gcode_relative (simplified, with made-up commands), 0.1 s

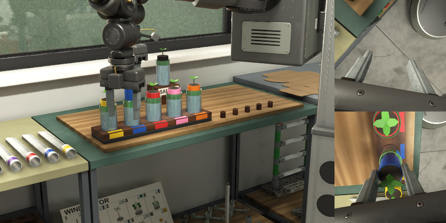R 504 51 179, 0 0 -100, -94 35 0, 42. L 400 250 147, 0 0 -100, -100 -9 0, 64. Base. Camera -298 1271 518, 46 -84 -29, -88 -48 -1

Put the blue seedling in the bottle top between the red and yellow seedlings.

T1 G91 G1 X0.1 Y-0.2 Z-9.3 A0.0 B0.0 C0.0 S39.8
